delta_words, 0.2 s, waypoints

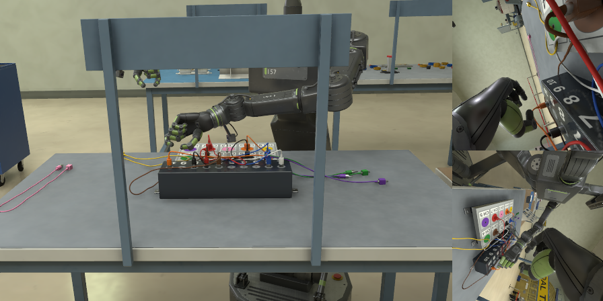R -258 259 1530, 23 51 -83, 97 -1 26, 13, tips 15 27 124, 15 66 125, 6 43 74, -10 40 66, -22 39 59. L -154 399 1268, -43 40 -81, 89 5 -45, 12, tips 18 -28 106, 17 -67 107, 7 -44 74, -10 -41 64, -22 -39 58. Base. Camera 530, -1 31 95, 100 2 0

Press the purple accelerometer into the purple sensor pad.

R left 1 down 1 near 1 tipaway 0 close 1t500500500i500500500m500500500r500500500l500500500 L right 10 up 49 away 21 tipaway 0 close 1t500500500i500501500m500500500r500500502l501500501 B500500500
